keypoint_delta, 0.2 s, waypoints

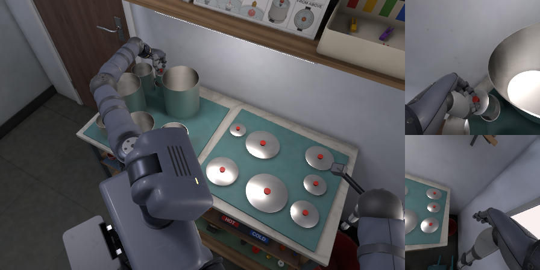R 403 676 259, 0 100 0, 86 0 51, 96, tips 15 -12 123, 21 106 124, 4 106 125, -13 107 122, -28 104 102. L -204 942 1110, 2 100 1, -62 2 -78, 4, tips 16 -33 124, 18 -59 126, 6 -45 63, -10 -43 56, -22 -42 51. Base. Camera 1113, 1 80 59, 100 -1 0

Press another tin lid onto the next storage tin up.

R500500500 L498505498503500503497501496t503480493i502519492m500500500r500500500l500500500 B500500500
